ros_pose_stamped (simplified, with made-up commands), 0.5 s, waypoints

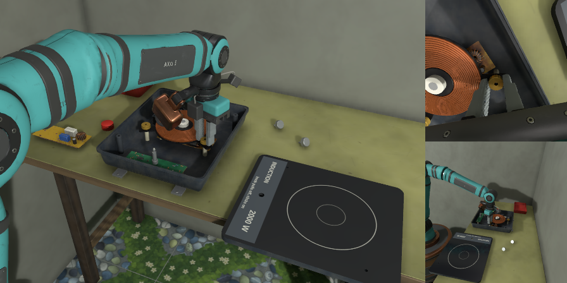R 736 213 55, 0 0 -100, 7 -100 0, 23. Base. Camera 175 -365 639, 57 56 -59, 71 -70 1
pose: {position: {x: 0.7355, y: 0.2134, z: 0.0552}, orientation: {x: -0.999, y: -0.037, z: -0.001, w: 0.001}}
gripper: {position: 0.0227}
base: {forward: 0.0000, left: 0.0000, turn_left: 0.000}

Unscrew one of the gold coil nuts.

pose: {position: {x: 0.7352, y: 0.2132, z: 0.0544}, orientation: {x: -0.999, y: -0.040, z: -0.001, w: 0.001}}
gripper: {position: 0.0377}
base: {forward: 0.0003, left: 0.0000, turn_left: 0.000}
